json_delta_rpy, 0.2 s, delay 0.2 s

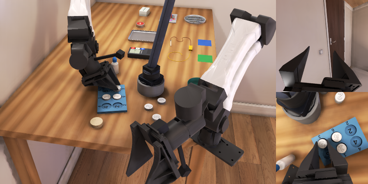R 99 -79 27, -27 38 -89, 81 58 0, 29. L 359 301 91, 95 -17 -27, 25 92 31, 75. Camera 618 561 612, -56 -57 -60, -71 70 0

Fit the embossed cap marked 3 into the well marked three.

{"right": {"position": {"x": 0.2, "y": 0.3, "z": -0.3}, "grip": 0.35}}
